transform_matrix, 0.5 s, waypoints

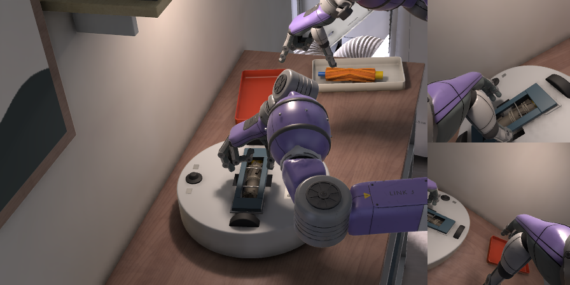R 532 -178 237, 0 0 -100, 100 0 0, 72, tips 15 -12 123, 15 105 124, 6 44 74, -10 40 66. L 594 68 118, 0 0 -100, -98 -19 0, 66, tips 15 -6 124, 24 -87 125, 6 -87 125, -10 -40 66. Base. Camera 152 1186 1064, 34 -73 -59, -93 -35 -11
right matrix: 0.000 1.000 0.001 0.532 1.000 0.000 0.000 -0.178 0.000 0.001 -1.000 0.237; gripper: 0.072; thumb: 0.015 -0.012 0.123; index: 0.015 0.105 0.124; middle: 0.006 0.044 0.074; ring: -0.010 0.040 0.066
left matrix: 0.190 -0.982 -0.002 0.594 -0.982 -0.190 0.000 0.068 -0.001 0.002 -1.000 0.118; gripper: 0.066; thumb: 0.015 -0.006 0.124; index: 0.024 -0.087 0.125; middle: 0.006 -0.087 0.125; ring: -0.010 -0.040 0.066
base: 0.000 0.000 0.000

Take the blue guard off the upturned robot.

right matrix: 0.001 1.000 0.001 0.532 1.000 -0.001 0.000 -0.178 0.000 0.001 -1.000 0.236; gripper: 0.047; thumb: 0.015 0.006 0.124; index: 0.016 0.087 0.125; middle: 0.006 0.043 0.075; ring: -0.010 0.039 0.067
left matrix: 0.198 -0.980 0.008 0.594 -0.980 -0.198 0.001 0.070 0.001 -0.008 -1.000 0.093; index: 0.024 -0.088 0.125
